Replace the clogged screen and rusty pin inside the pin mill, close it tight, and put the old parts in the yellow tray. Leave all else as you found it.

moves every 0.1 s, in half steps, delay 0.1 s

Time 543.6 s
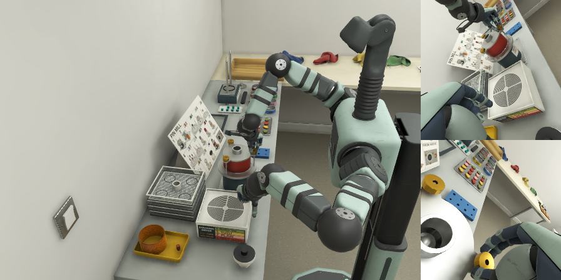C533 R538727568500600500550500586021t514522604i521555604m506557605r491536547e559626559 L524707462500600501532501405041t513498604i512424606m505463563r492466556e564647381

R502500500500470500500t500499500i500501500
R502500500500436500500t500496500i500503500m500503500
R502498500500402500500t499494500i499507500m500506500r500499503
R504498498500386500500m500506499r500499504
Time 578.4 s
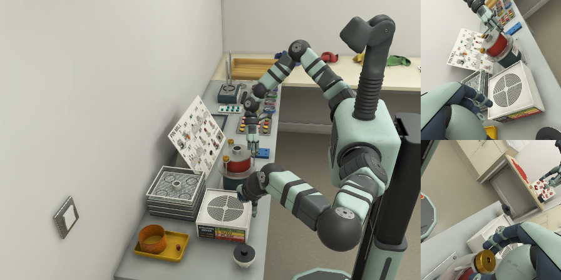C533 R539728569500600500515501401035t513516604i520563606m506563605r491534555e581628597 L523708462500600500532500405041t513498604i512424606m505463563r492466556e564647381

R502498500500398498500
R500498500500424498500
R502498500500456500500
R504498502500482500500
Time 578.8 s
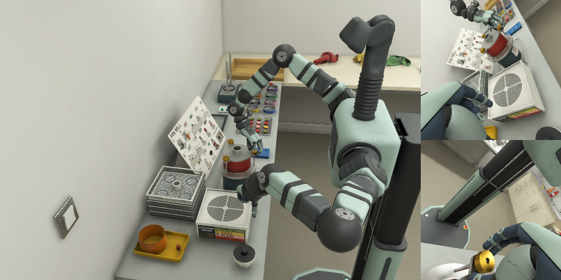C533 R539728568501600500572500431035t513516604i520563606m506563605r491534555e567627580 L523708461500600501532501405041t513498604i512424606m505463563r492466556e564647380

hold
hold
hold
hold
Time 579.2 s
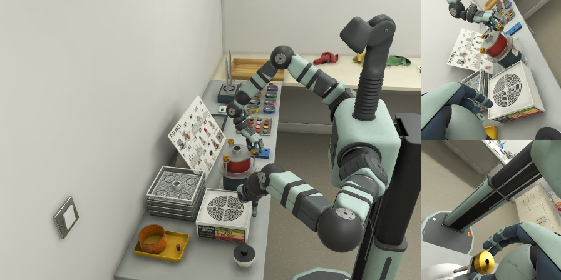C533 R539728568501600500575500434035t513516604i520563606m506563605r491534555e567627579 L524707462500600501532501405041t513498604i512424606m505463563r492466556e564647380

Rt500501500i500498500m500498500
Rt500504500i500494500m500495500
hold
R502500502500502502500t500504500i500494500m500495500
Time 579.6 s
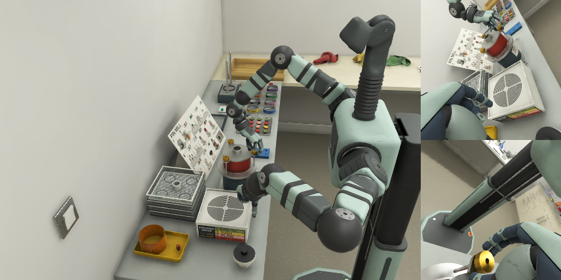C533 R539728568501600500575500434029t513518604i520560606m506560605r491534555e567627579 L523708462500600501532501405041t513498604i512424606m505463563r492466556e564647381

Rt500503500i500494500m500495500
R502500500500502500500t500503501i500494500m499500500
R502498500500504500500t500503501i500499500m500501500
R502500502500506500500t500501500
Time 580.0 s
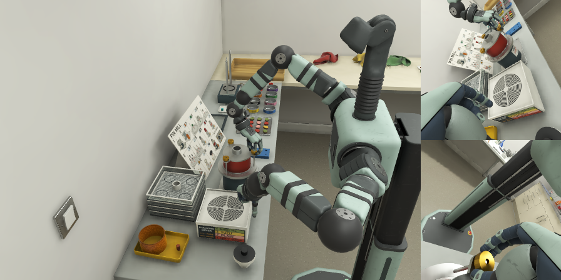C533 R539728568500600500574500432023t513521605i520555606m505558606r491534555e567627580 L524707462500600501532501405041t513498604i512424606m505463563r492466556e564647381

R502500502498514500500t500507498i499494498m500495499
R502500502500528500500t501514496i499489497m500491497r500500498e520510540
R504500500500562500500t502519494i498487496m499489496
R504500500500596502500r500500497
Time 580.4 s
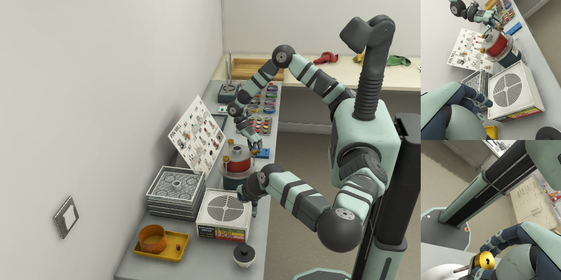C533 R539728568501600500562500422019t512524604i521554606m506557605r491534554e573628589 L523708462500600501532501405041t513498604i512424606m505463563r492466556e564647381

R504500500500614502500m499490497
R504500498500616500500t502518494i498488497r500500498
R504500498500616500500r500500498
R502502496500618500500m500490496r500500498
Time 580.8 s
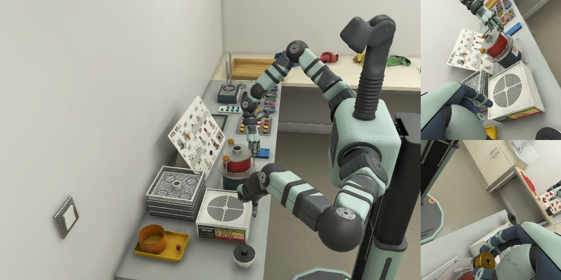C533 R540728568500600500486500401018t512524604i520553606m505556605r491534551e593631607 L524707462500600501532501405041t513498604i512424606m505463563r492466556e564647381

R502502496500618500500e574524541
R502502496500616500500t504519493i498490496r500501498
R502502498502612498500
R502502498502608498500
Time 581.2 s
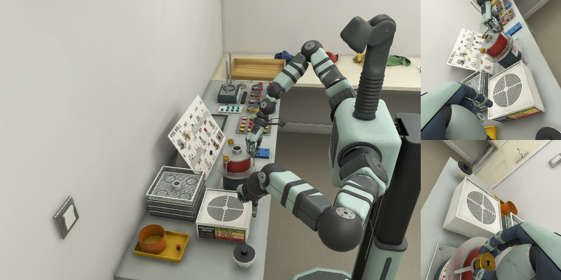C533 R539728567500600500417500444018t511523604i520551606m505556605r491534549e604634612 L524707462500600501532500405041t513498604i512424606m505463563r492466556e564647381

R502502498502594500500t505519494r500501499
R502502500502578500500e422458445
R502502500502570500500
R502500500502566500500
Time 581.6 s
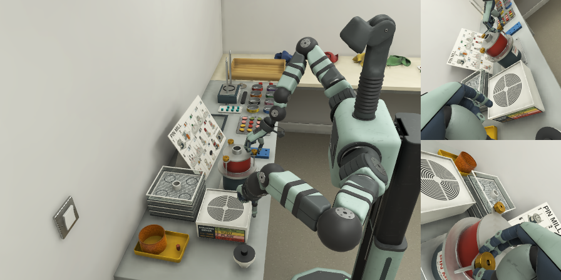C533 R539728567500600499401500512018t512524604i520552605m505556605r491535548e590625602 L523707462500600501532500405041t513498604i512424606m505463563r492466556e564647381

R502500500502566500500
R502500500502566500500
R502500502502568500500
R502500502500578500500
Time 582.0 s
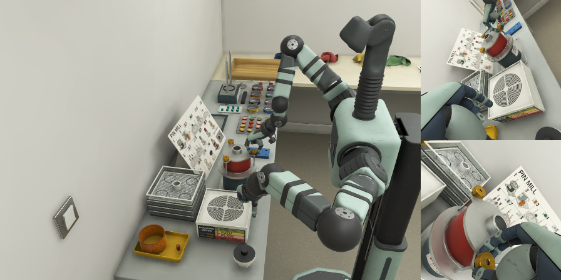C533 R539728567500600500413500550018t512524604i520552606m505556605r491535548e571618575 L523708462500600501532500405041t513498604i512424606m505463563r492466556e564647381

R500498502500594500500e454508398
R500498502500608500500
R500498502500616502500
R502498502500618502500
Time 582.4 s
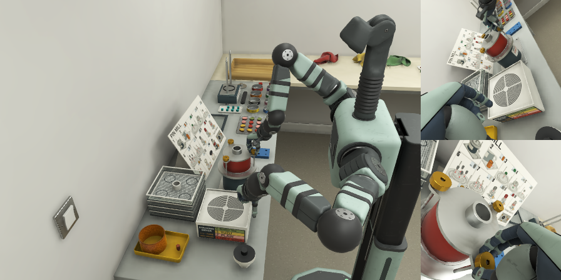C533 R538728567501600500465500594018t512524604i520552606m505556605r491535548e563620558 L523708462500600501532501405041t513498604i512424606m505463563r492466556e564647381

R502498502500618502500
R502498502498602500500
R502498500498576500500
R502498500498546500500
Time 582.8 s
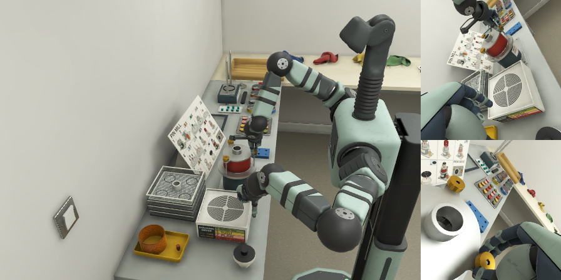C533 R538728568500600500545500589018t512524604i520553606m505556605r491535548e559626558 L523708462500600501532501405041t513498604i512424606m505463563r492466556e564647381

R502498500500520500500
hold
R502498498t505518494i498488496r500501499
hold
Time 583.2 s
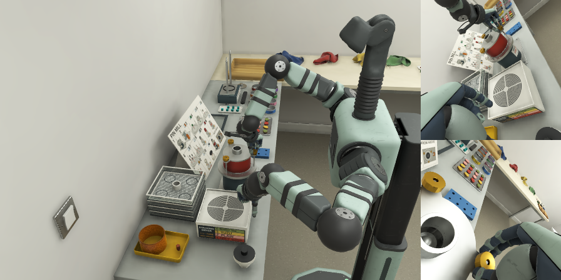C533 R538728568501600501553499585018t512524604i521553606m505556605r491536548e559628558 L523707462500600501532501405041t513498604i512424606m505463563r492466556e564647380

Rt502509498i498494498m500495498
Rt499500500i499500500m500499500r500499501
Rt499500500m500501500
Rt500499500i500501500
Rm500500499
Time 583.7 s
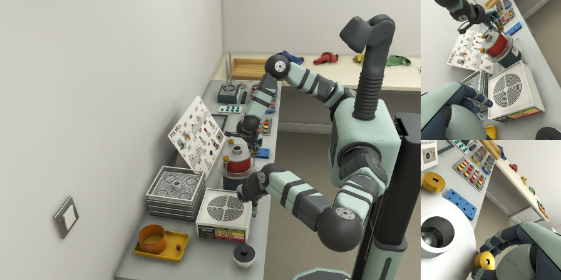C533 R538728568501600501553499585021t512523604i521555606m505558606r491535548e559627558 L523708462500600501532501405041t513498604i512424606m505463563r492466556e564647380

Rt500498500m500500499
R502492502498490500500t500495500i500504499m500504499
R502478502498476500500t500493500i499509499m500507500r500499503
R504468502500452502500i499509499r500499505e522466500
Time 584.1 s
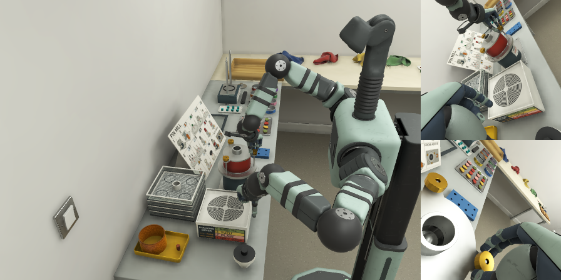C533 R538725567500600500542500591033t512517604i520562605m505564605r491535550e560625558 L523708462500600501532501405041t513498604i512424606m505463563r492466556e564647380

R504470502500426502500i499504500m500502500r500499505
R500476502500408500500m500498500r500500504
R492484499500400498500m500498500r500500503
R486490497500400500500
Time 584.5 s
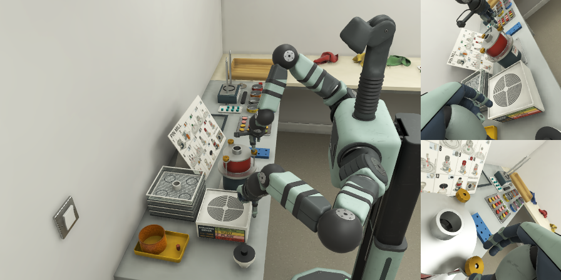C533 R537721567500600500486500599036t512515604i520564605m505564605r491534554e567616558 L524707461500600501532501405041t513498604i512424606m505463563r492466556e564647381

R481494496500402500500
R483496496498402500500e533488565
R483500496498404500500e539496593
R485500495498406500500e549508612
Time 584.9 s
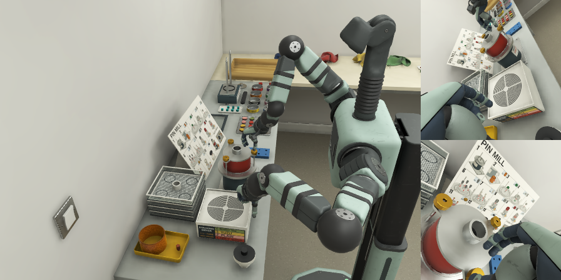C533 R533720565500600499425501567036t512515604i520564605m505564605r491534555e574613570 L523708461500600501532501405041t513498604i512424606m505463563r492466556e564647381

R485502495500410500500e557516613
R485500495500414500500e559512589
R485500493500414500500e552504559
R485498491500410500500e544514554
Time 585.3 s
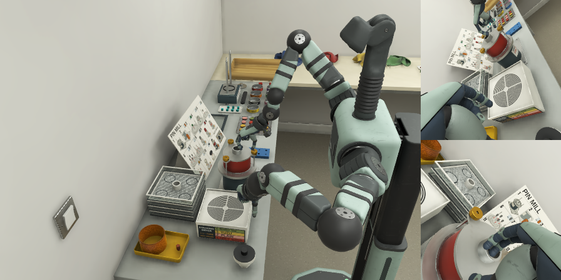C533 R529721564501600500400501503036t512515604i520564605m505564605r491534555e585614588 L524707462500600501532501405041t513498604i512424606m505463563r492466556e564647381

R483498492498404502500e534530559
R483500494498400502500e517538549
R483500494500398502500e495534527
R483500494500400500500
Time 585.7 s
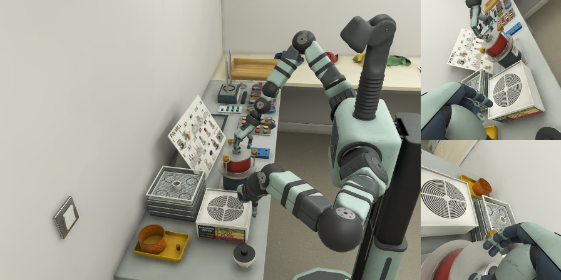C533 R525721563500600500422500437036t512515604i520564605m505564605r491534555e590620598 L524707462500600501532500405041t513498604i512424606m505463563r492466556e564647381

R481498492500400500500
R483500492500400500500
R483500492500400500500
R485498491498400500500
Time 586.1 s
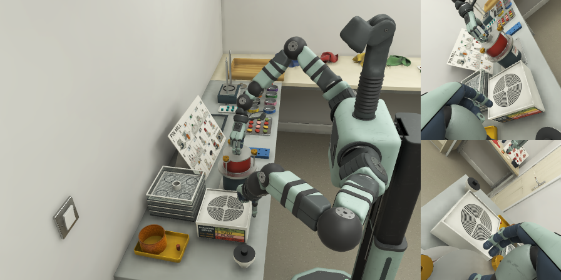C533 R521721562500600501474501403036t512515604i520564605m505564605r491534555e578625593 L523708462500600501532501405041t513498604i512424606m505463563r492466556e564647381

R485498491498400500500
R485498493500402500500
R483498494502402500500
R483498494502402498500
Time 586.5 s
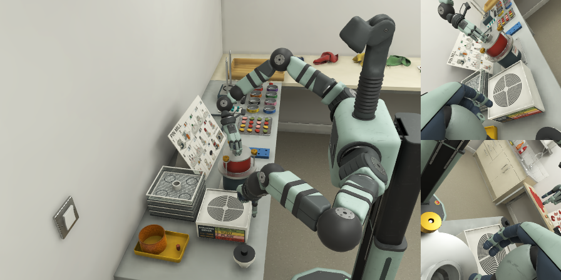C533 R517721560500600500553500415036t512515604i520564605m505564605r491534555e564633581 L523708462500600501532501405041t513498604i512424606m505463563r492466556e564647381

R485500493500402498500
R485500493500402500500
R483498494500402500500
R483498494500402500500
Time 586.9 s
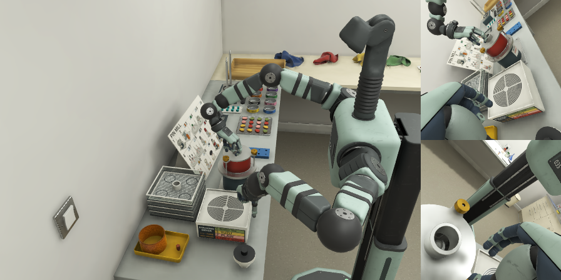C533 R513721558500600500596500471036t512515604i520564605m505564605r491534555e554642566 L523708462500600501532501405041t513498604i512424606m505463563r492466556e564647380

R485500495500402500500e476532424
R485500495502404500500
R485498493502422500500
R485498493500446500500e491530471
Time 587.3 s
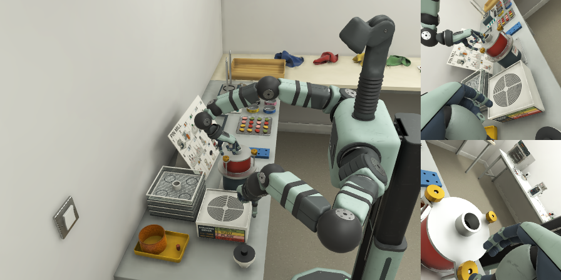C533 R509721556500600500595500532036t512515604i520564605m505564605r491534555e550647551 L523708461500600501532501405041t513498604i512424606m505463563r492466556e565647380

R490500499500470500500e495526492
Re496518500
hold
hold
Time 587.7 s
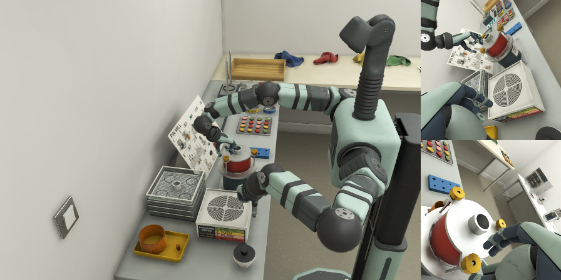C533 R508722556501600500591499540036t512515604i520564605m505564605r491534555e550650549 L523708462500600501532500405041t513498604i512424606m505463563r492466556e564647381

hold
hold
R506498501
R506498503
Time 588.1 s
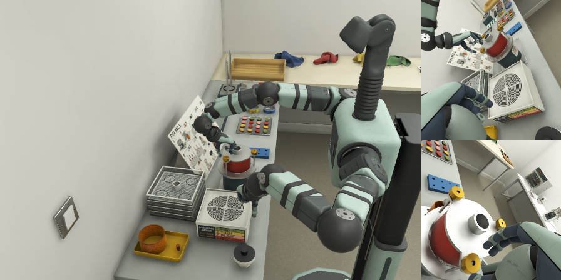C533 R508721556500600500592499540036t512515604i520564605m505564605r491534555e550650549 L523708461500600501532501405041t513498604i512424606m505463563r492466556e564647380

R506498503
hold
hold
R502506504
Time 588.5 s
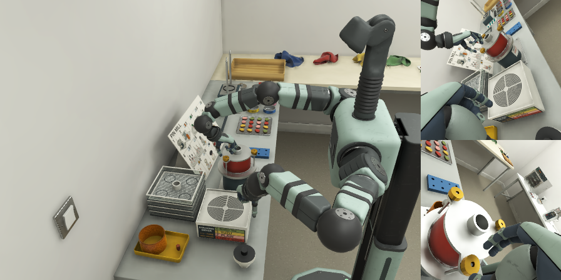C533 R508721556500600500592499540036t512515604i520564605m505564605r491534555e550649549 L523708462500600501532501405041t513498604i512424606m505463563r492466556e564647380

R499516506
R499522508
R501522506
R504522504
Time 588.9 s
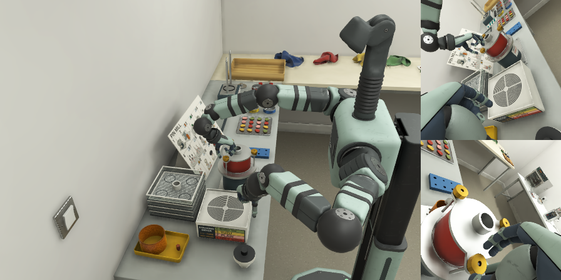C533 R507726557501600500592499540036t512515604i520564605m505564605r491534555e549653550 L523708462500600501532501405041t513498604i512424606m505463563r492466556e564647380

R504518502
R504510500
hold
R504500502
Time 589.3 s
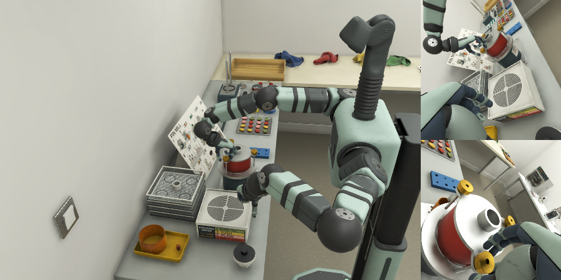C533 R507728557500600500592499540036t512515604i520564605m505564605r491534555e549655550 L523708462500600501532501405041t513498604i512424606m505463563r492466556e564647380

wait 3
Rt500503500i500497500m500497500
Rt500504500i500495500m500495500
R504498502500502500500t500504500i500495500m500495500
Rt500504500i500495500m500495500
Rt500504500i500495500m500495500
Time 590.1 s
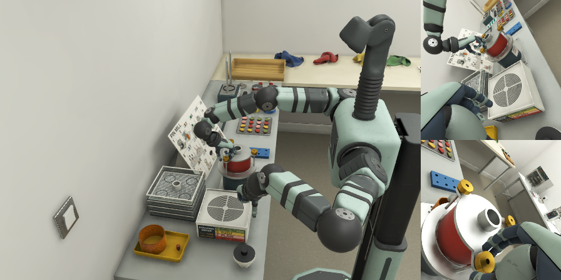C533 R507728557501600500592499539027t512519604i520559605m505559605r491534555e549655550 L523708462500600501532501405041t513498604i512424606m505463563r492466556e564647380

R504498502498502502500i500495500m500500499
R504498502498504502500t500503500i500495500m500501499
R502498502500506500500t501500500i500499500m500498500
R504500500500514500500t501510497i499494498m500493498r500500499
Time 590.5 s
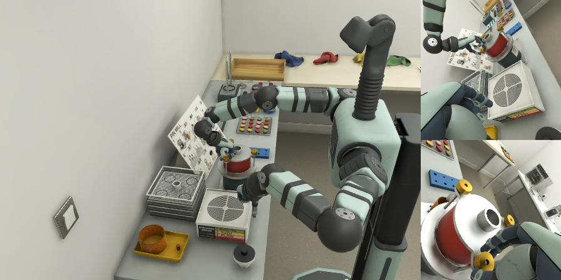C533 R508728557500600500593500537023t512522604i520555606m505559605r491534555e549655551 L523707462500600501532501405041t513498604i512424606m505463563r492466556e564647381

R504500500500528500500t502518494i499490496m500489496r500500497
R504500502500562500500t502519494i499489496m500489496
R506500501500596502500t502520493i498489496m499488496
R508500501500612502500t502522492i498488496m499487495r500500498
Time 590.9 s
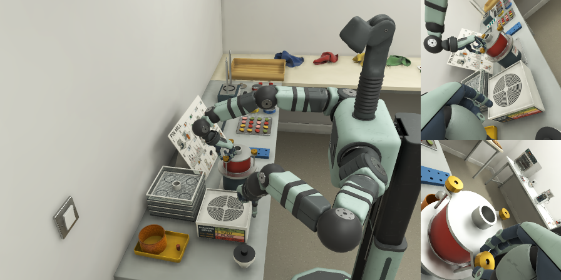C533 R508728557500600500600500506018t513524604i521554605m506557605r491534553e550655558 L523708462500600501532501405041t513498604i512424606m505463563r492466556e564647381

R506500499498614500500t503523491m499487495r500500498
R506500497498614500500t503524491r500500498
R506500497500614502500m499487495r500500498
R506500497500614502500
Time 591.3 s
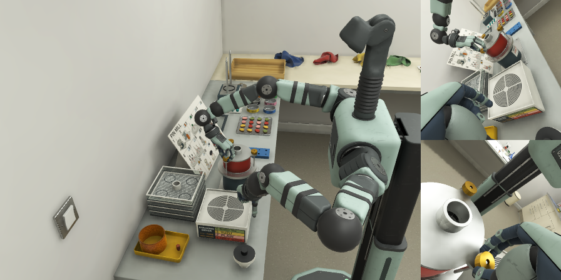C533 R508728558500600500571500430018t513524604i521553605m505556605r492534550e555648574 L523707462500600501532501405041t513498604i512424606m505463563r492466556e564647380

R504500498500614500500t503524490r500501498
R504502498500614500500
R504502496500616500500
R502502496500616502500r500501499e560470560
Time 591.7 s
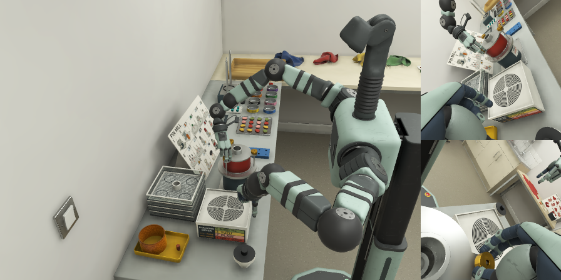C533 R509728557501600500496500400017t513524604i520553605m504556605r491535548e567637589 L523707462500600501532501405041t513498604i512424606m505463563r492466556e564647380

R502502496500614502500
R502502498500614500500
R502502498502614500500
R500502498502614500500
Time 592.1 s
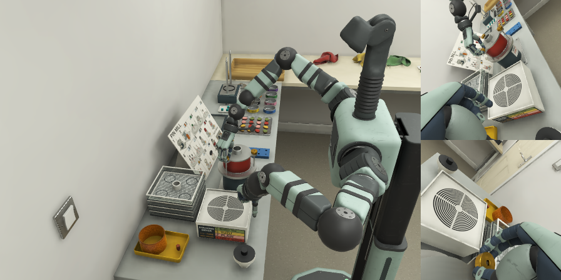C533 R508728556500600500417500444017t513525604i520553605m504556605r491536548e576632595 L523707462500600501532501405041t513498604i512424606m505463563r492466556e564647381

R500502500502610500500e476482462
R502502500502600500500
R502502502502590500500
R502502502502584500500
